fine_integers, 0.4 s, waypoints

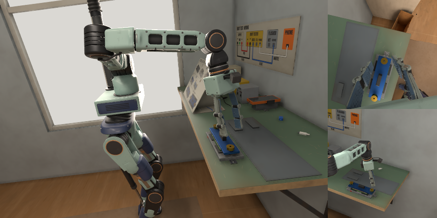R 439 -406 131, 15 -17 -97, -87 -50 -5, 61. Base. Camera 232 -957 436, -2 93 -36, 99 -3 -12
43886,-40550,13148,26346,-15328,3364,6050,0,0,0

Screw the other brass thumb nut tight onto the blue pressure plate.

43950,-40490,14274,26791,-14514,3692,6051,-45,20,-5
